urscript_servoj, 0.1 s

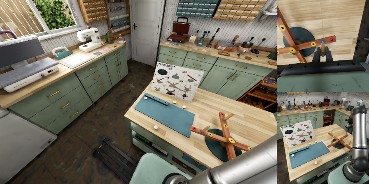R joints 27 38 -23 85 16 59 -53, 468 -394 169, 0 0 -100, -3 -100 0, 15. Torso joints 586. Base. Camera 2 190 728, 59 34 -73, 50 -87 0
servoj([0.4771, 0.6682, -0.4014, 1.4919, 0.2858, 1.0384, -0.9173])
rq_move(220)
set_torso([0.586])
set_base([0.000, 0.000, 0.0000])

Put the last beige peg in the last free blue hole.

servoj([0.4788, 0.6712, -0.3991, 1.5017, 0.2876, 1.0259, -0.9205])
rq_move(255)
